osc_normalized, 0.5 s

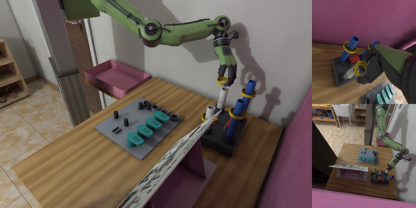R 420 -686 233, -7 -5 -100, -38 -92 7, 52, tips 15 9 124, 23 76 125, 7 77 125, -10 43 56. Base. Camera -214 -1139 662, 43 67 -61, 84 -53 0

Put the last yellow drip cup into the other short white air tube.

[0.032, -0.057, -0.104, 0.004, -0.039, 0.037, 0.22, 0.000, 0.000, 0.000, 0.000, 0.000, 0.000, 0.000, 0.000, 0.000, 0.000, 0.000, 0.000, 0.000, 0.000, 0.000]
